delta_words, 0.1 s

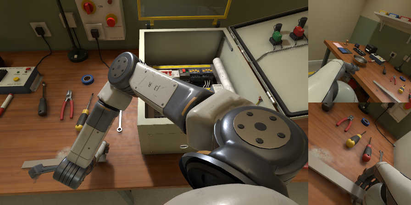R -213 598 213, 0 100 -1, -9 1 100, 21, tips 15 30 124, 21 65 125, 4 65 125, -12 65 122, -27 64 110. L -400 436 -163, 27 42 87, 92 14 -36, 96, tips 15 12 123, 21 -106 124, 4 -106 125, -13 -107 122, -28 -104 102. Camera 1371, 0 79 62, 100 0 0

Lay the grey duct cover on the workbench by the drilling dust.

R down 13 tipaway 0 close 15t500515495i500491498m500496498r500498500 L right 0
